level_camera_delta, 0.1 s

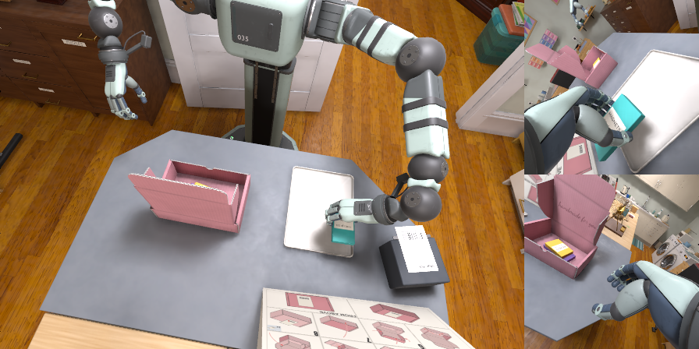R -302 590 509, 33 94 -9, -27 1 -96, 45, tips 13 11 104, 17 68 105, 3 68 105, -11 69 102. L 240 668 239, 0 100 1, 98 0 -19, 50, tips 13 -7 104, 18 -70 105, 4 -70 105, -11 -69 102. Base. Camera 765, 4 88 47, 100 -5 0

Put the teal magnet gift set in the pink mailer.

R500500500500500500499t500500500i500500500m500500500r500500500 L495480504500486500486t501481498i499510499m500505499r500503500 B500500500
